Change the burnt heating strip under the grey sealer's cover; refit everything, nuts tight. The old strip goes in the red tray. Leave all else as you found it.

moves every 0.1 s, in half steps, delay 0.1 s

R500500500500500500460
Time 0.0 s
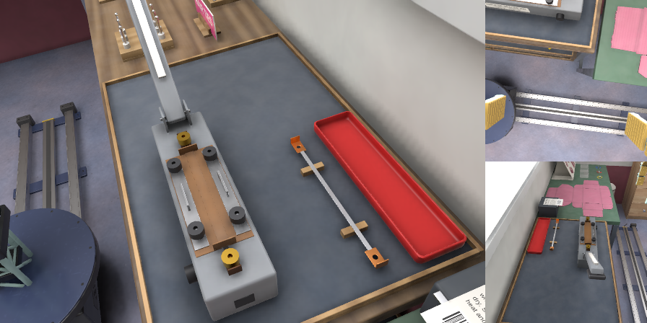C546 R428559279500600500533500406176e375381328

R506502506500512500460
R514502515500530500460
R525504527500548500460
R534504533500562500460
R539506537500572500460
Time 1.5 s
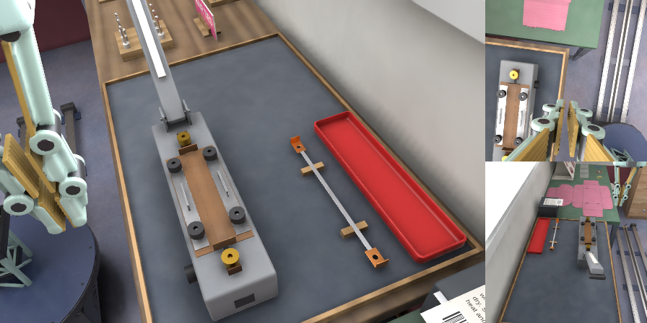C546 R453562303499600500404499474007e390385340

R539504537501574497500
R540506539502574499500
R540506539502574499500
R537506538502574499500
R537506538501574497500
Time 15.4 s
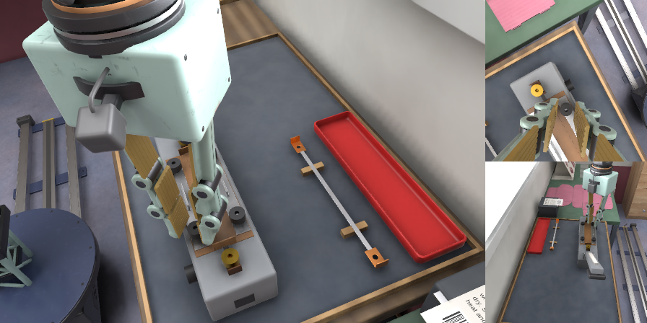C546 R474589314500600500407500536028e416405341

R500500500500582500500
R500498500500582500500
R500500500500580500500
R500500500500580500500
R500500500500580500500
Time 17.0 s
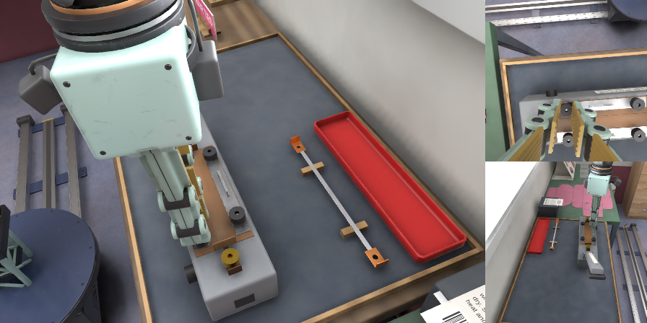C546 R474589314500600500487500599018e416405341

R500500500500418500500
R500500500500418500500
R500500500500418500500
R500500500500420500500
R500500500500420500500
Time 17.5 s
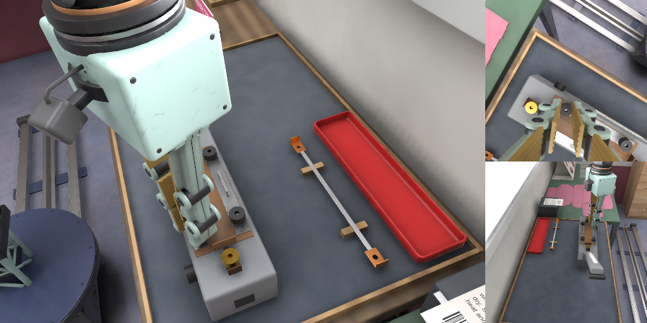C546 R474589314500600500426500568018e416405341

R500500500500418500500
R500500500500418500500
R500500500500418500500
R500500500500420500500
R500500500500420500500
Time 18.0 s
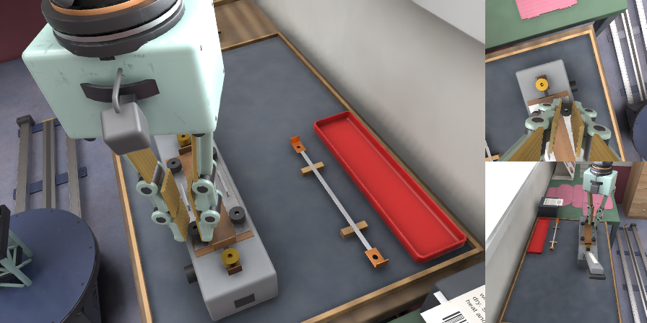C546 R474589314500600500400500499018e416405341

R500500500500418500500
R500500500500418500500
R500500500500418500500
R500500500500418500500
R500500500500420500500
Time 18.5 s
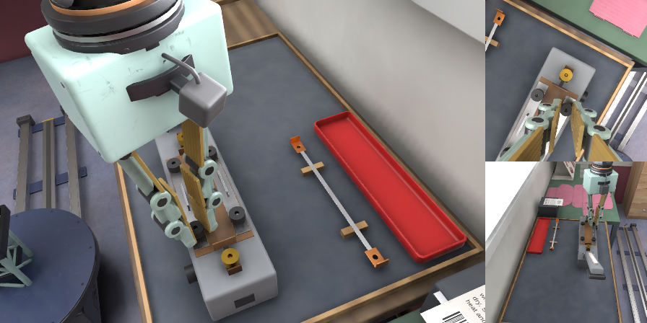C546 R474589314500600500428500431018e416405341

R500500500500420500500
R500500500500418500500
R500500500500418500500
R500500500500418500500
R500500500500418500500
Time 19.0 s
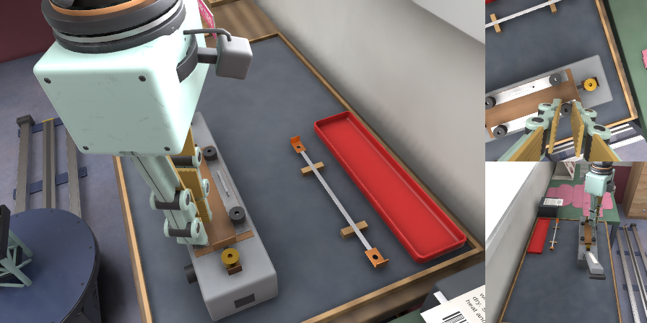C546 R475589314500600500495500400018e416405341

R500500500500418500500
R500500500500418500500
R500500500500420500500
R500500500500420500500
R500500500500418500500
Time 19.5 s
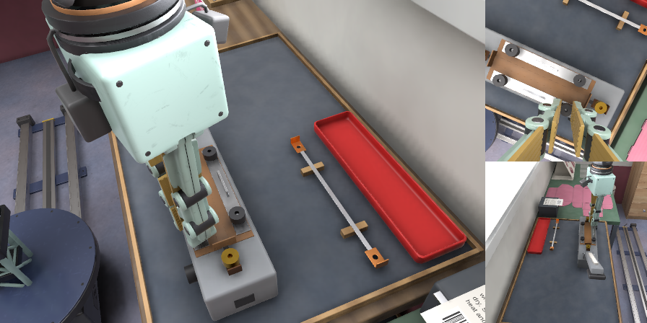C546 R475589314500600500565500424018e416405341

R500500500500418500500
R500500500500420500500
R500500500500418500500
R500500500500418500500
R500500500500418500500
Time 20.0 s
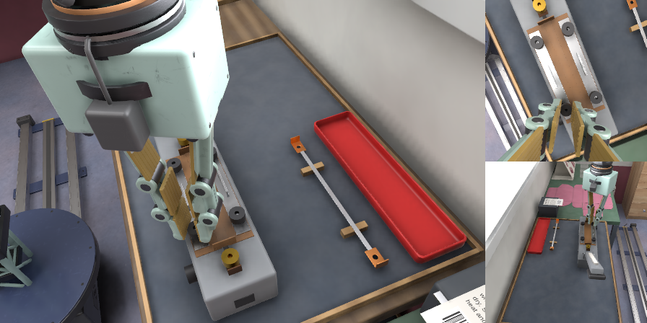C546 R475589314500600500599500489018e416405341

R500500500500418500500
R500500500500420500500
R500500500500420500500
R500500500500418500510
R500500500500438500500
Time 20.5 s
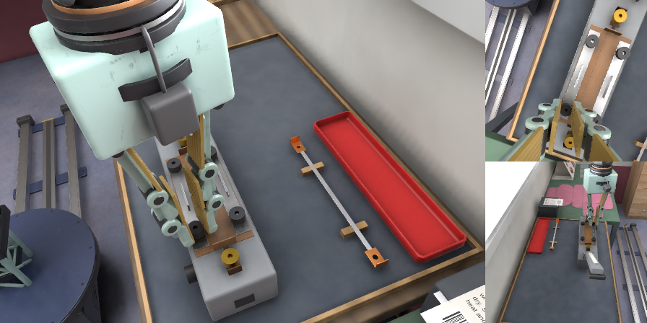C546 R475589314500600500580500560018e416405341

R500500500500472500500
hold
hold
hold
hold
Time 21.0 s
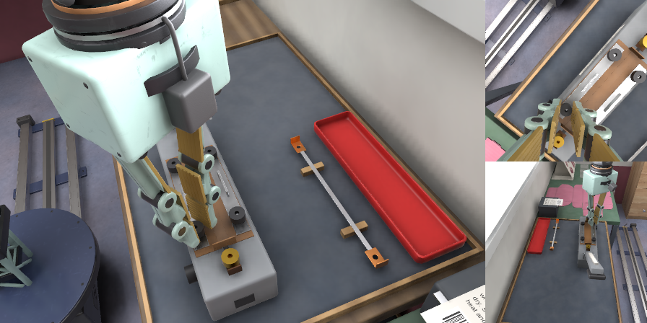C546 R475589314500600500561500580024e416405341

R500500500500522500500
R500500500500554500500
R500500500500576500500
R500500500500582500500
R500500500500582500500
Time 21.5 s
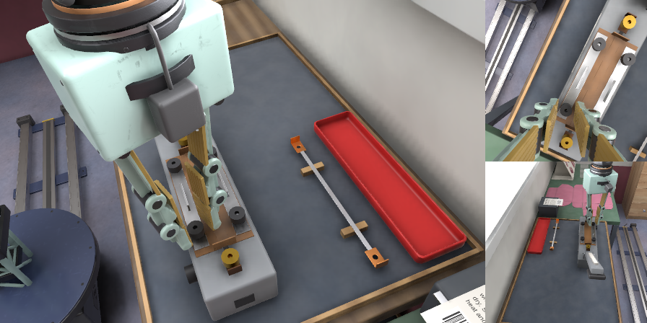C546 R474589314500600500583500555028e416405341

R500500500500580500500
R500500500500580500500
R500500500500582500500
R500500500500582500500
R500500500500582500500
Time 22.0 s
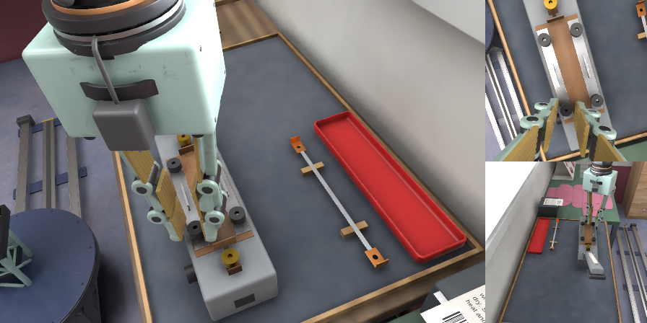C546 R474589314500600500599500483028e416405341

R500500500500582500500
R500500500500582500500
R500500500500580500500
R500500500500580500500
R500500500500582500500
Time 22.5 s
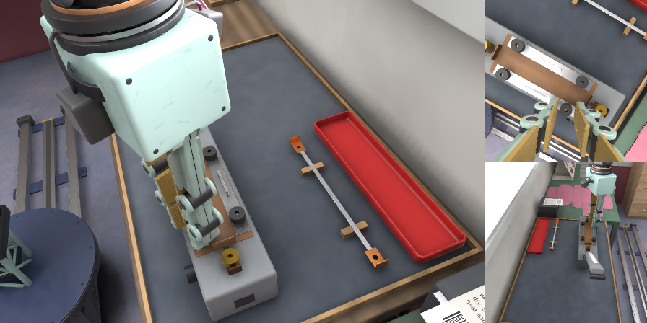C546 R474589314500600500560500420028e416405341

R500500500500582500500
R500500500500580500500
R500500500500580500500
R500500500500582500500
R500500500500582500500
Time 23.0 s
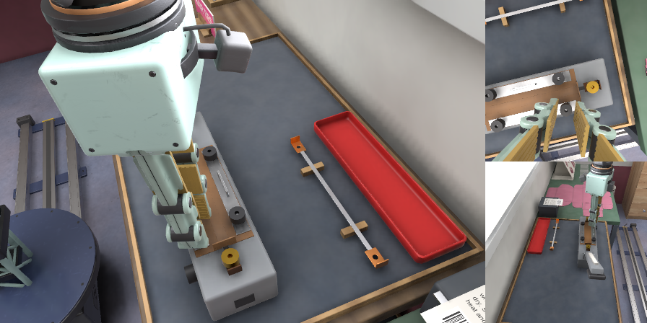C546 R475589314500600500490500401028e416405341

R500500500500582500500
R500500500500582500500
R500500500500580500500
R500500500500582500500
R500500500500582500500
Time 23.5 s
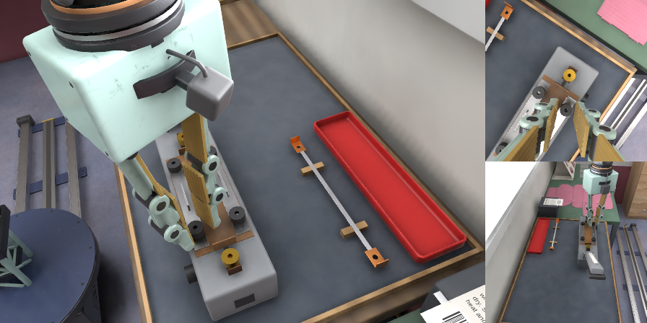C546 R475589314500600500429500429028e416405341

R500500500500582500500
R500500500500580500500
R500500500500580500500
R500500500500582500500
R500500500500582500500
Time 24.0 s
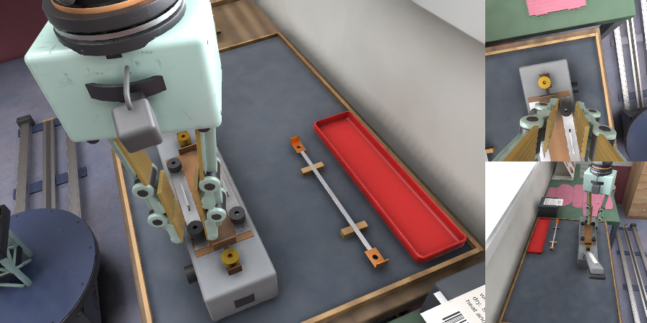C546 R474589314500600500400500504028e416405341

R500500500500582500500
R500500500500580500500
R500500500500580500500
R500500500500582500500
R500500500500582500500
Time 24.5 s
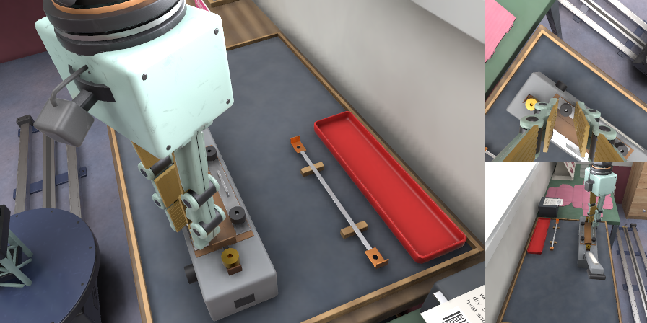C546 R474589314500600500430500572028e416405341

R500500500499582498500
R500500500499572498500
R501500502500540500500
hold
R500500500500500500500
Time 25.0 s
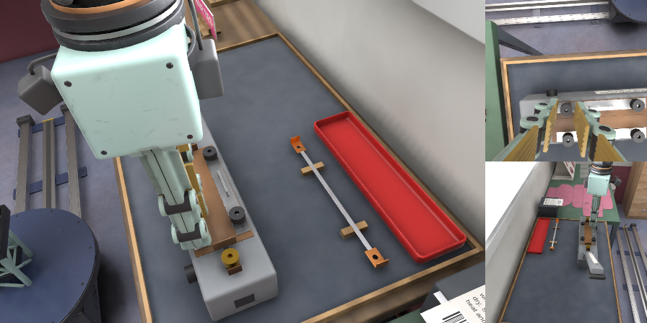C546 R474589314500600500485500599028e416405341

R500498500500500500472
hold
R500500500
hold
hold
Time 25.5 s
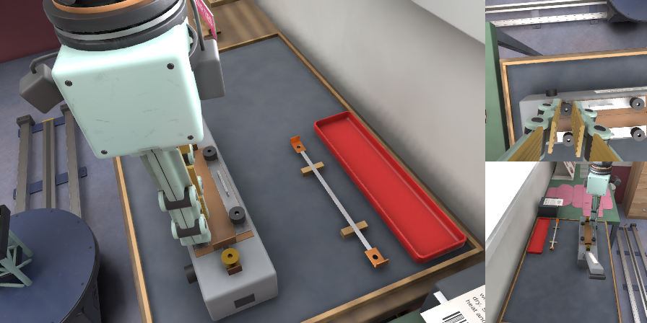C546 R475589314500600500487500599018e416405341

hold
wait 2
R498500501500466500500
R498500501500432500500
R500500500500418500500
R500500500500418500500
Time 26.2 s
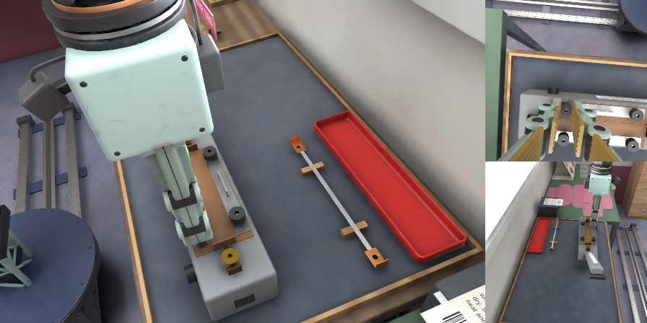C546 R475589314500600500464500593018e416405341

R500500500500418500500
R500500500500418500500
R500500500500418500500
R500500500500420500500
R500500500500420500500
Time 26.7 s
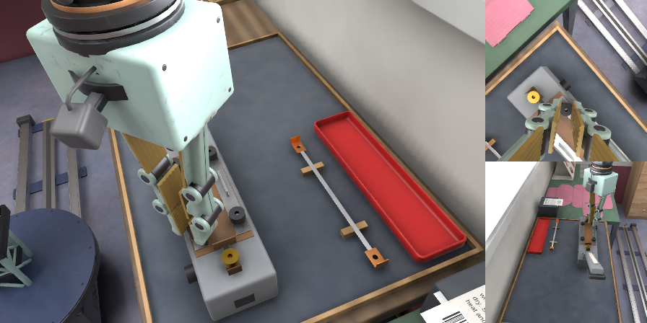C546 R475589314500600500410500543018e416405341

R500500500500418500500
R500500500500418500500
R500500500500418500500
R500500500500418500500
R500500500500420500500
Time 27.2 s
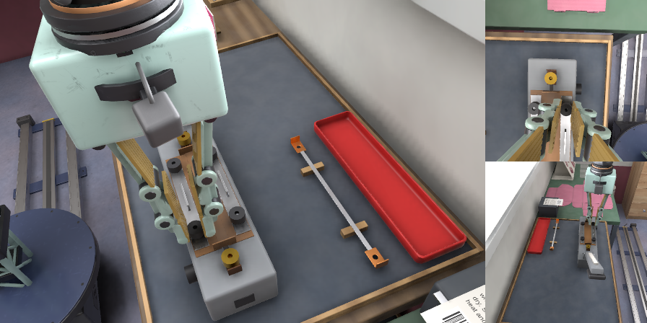C546 R474589314500600500405500469018e416405341

R500500500500420500500
R500500500500418500500
R500500500500418500500
R500500500500420500500
R500500500500418500500
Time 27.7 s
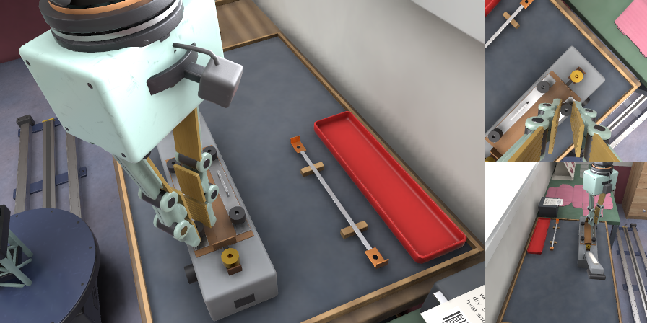C546 R474589314500600500445500416018e416405341

R500500500500418500500
R500500500500418500500
R500500500500420500500
R501500502500418500500
R501500502500418500500
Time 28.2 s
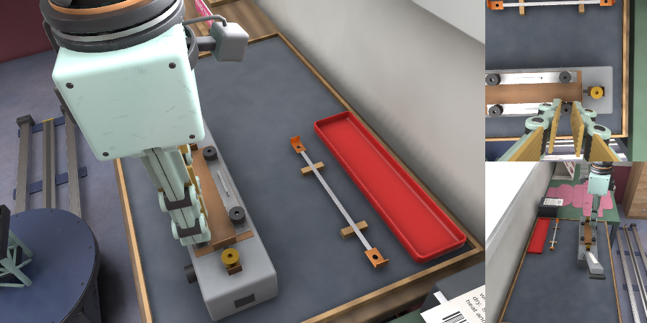C546 R474589314500600500525500403018e416405341

R501500502500418500500
R500500500500420500500
R500500500500420500500
R501500502500418500500
R501500502500418500500
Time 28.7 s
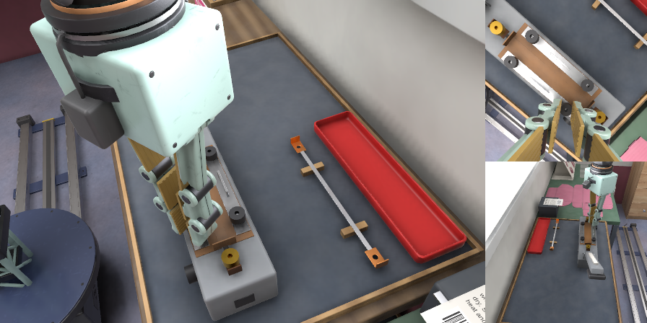C546 R474589314500600500584500446018e416405341

R501500502500418500500
R500500500500418500500
R500500500500418500500
R499500503500420500500
R499500503500420500500
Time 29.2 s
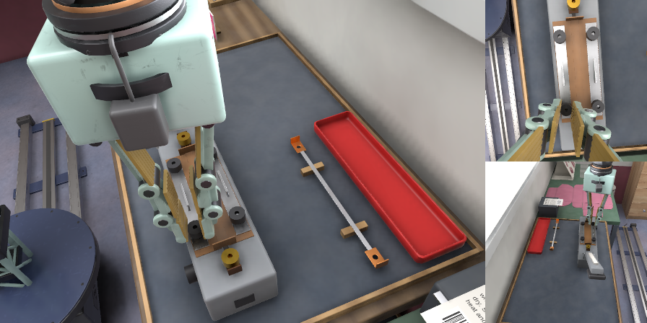C546 R475589314500600500598500519018e416405341

R498500501500418500500
R498500501500418500510
R498500501500440500500
R498500501500472500500
R500500500
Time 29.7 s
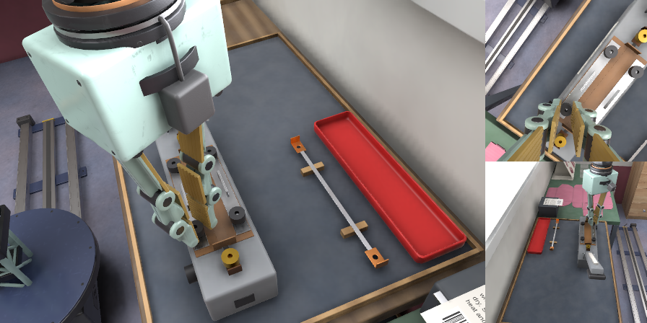C546 R474589314500600500563500578023e416405341

hold
R500500500500522500500
R500500500500554500500
R500500500500576500500
R500500500500582500500
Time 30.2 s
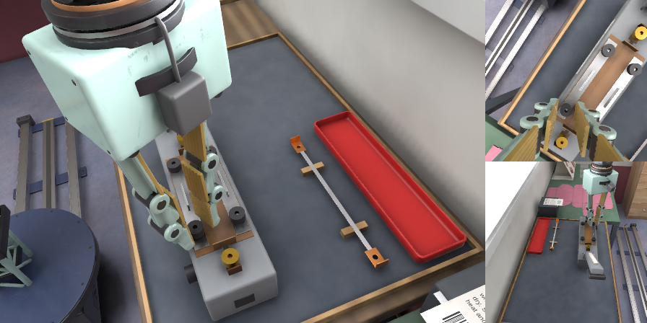C546 R474589314500600500574500568028e416405341

R500500500500582500500
R500500500500582500500
R500500500500582500500
R500500500500582500500
R500500500500580500500
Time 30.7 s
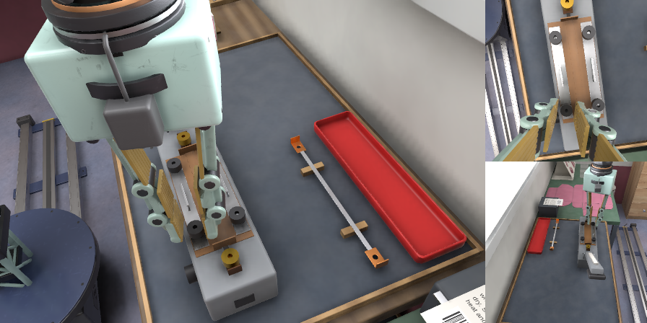C546 R474589314500600500600500498028e416405341

R502500499500580500500
R500500500500582500500
R500500500500582500500
R500500500500582500500
R500500500500582500500
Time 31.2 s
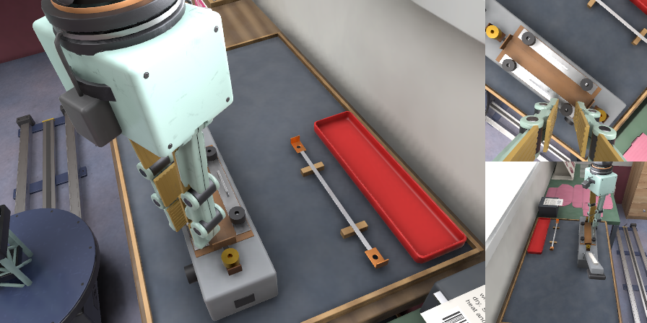C546 R474589314500600500572500430028e416405341

R500500500500580500500
R500500500500580500500
R500500500500582500500
R500500500500582500500
R500500500500582500500
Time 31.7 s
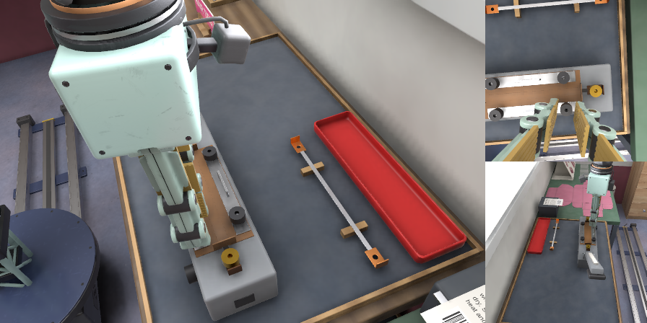C546 R474589314500600500504500400028e416405341

R500500500500580500500
R500500500500580500500
R500500500500582500500
R500500500500582500500
R500500500500582500500
